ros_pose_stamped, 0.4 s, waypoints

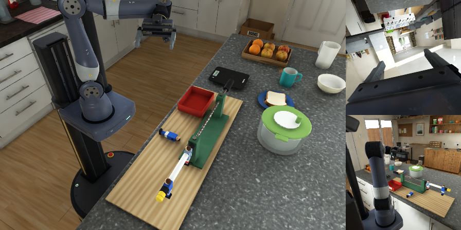R 379 83 480, 48 -86 -19, 87 49 1, 110. Base. Camera 894 -537 899, -42 60 -69, 82 58 1
pose: {position: {x: 0.3793, y: 0.0831, z: 0.4799}, orientation: {x: 0.393, y: 0.665, z: -0.320, w: 0.549}}
gripper: {position: 0.1100}
base: {forward: 0.0000, left: 0.0000, turn_left: 0.000}

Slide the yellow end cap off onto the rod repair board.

pose: {position: {x: 0.3922, y: 0.0050, z: 0.4552}, orientation: {x: 0.546, y: 0.593, z: -0.282, w: 0.521}}
gripper: {position: 0.1010}
base: {forward: 0.0001, left: 0.0000, turn_left: 0.000}
